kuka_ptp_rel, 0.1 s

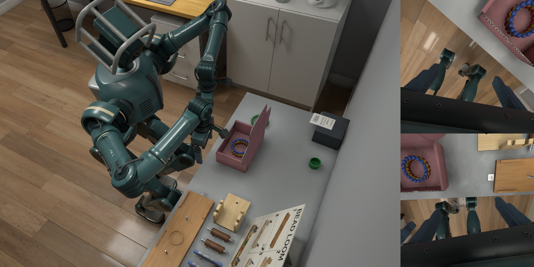R joints 107 42 -83 108 -72 103 -114, 407 -159 182, 1 1 -100, 4 -100 -1, 104. L joints 123 28 -104 118 -63 79 -78, 341 63 134, 0 0 -100, 31 -95 0, 104. Torso joints 265. Base. Camera 692 -789 1127, -27 57 -78, 93 35 -6

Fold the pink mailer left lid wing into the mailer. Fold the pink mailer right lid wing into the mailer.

R: PTP_REL {A1 -0.07, A2 -0.21, A3 -0.09, A4 -1.86, A5 -0.28, A6 -0.34, A7 1.39}
L: PTP_REL {A1 -0.07, A2 0.26, A3 -0.21, A4 -2.00, A5 0.30, A6 0.65, A7 0.12}
